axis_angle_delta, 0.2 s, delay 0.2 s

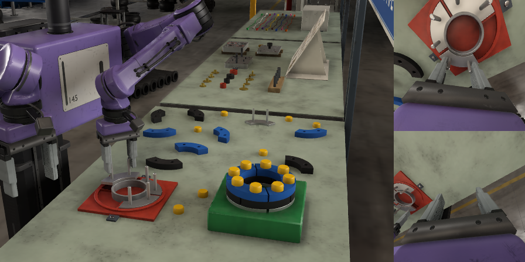R 350 -421 181, 0 0 -100, -16 -99 0, 76. L 299 -94 67, 0 0 -100, -52 -85 0, 55. Base. Camera 1011 -991 595, -45 82 -36, 88 48 0

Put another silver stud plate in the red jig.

right position: 0.0 0.0 0.0; rotation: -0.59 -0.81 0.06 0.1
left position: 0.0 0.0 -1.1; gripper: 4.5
base: 0.0 0.0 0.0
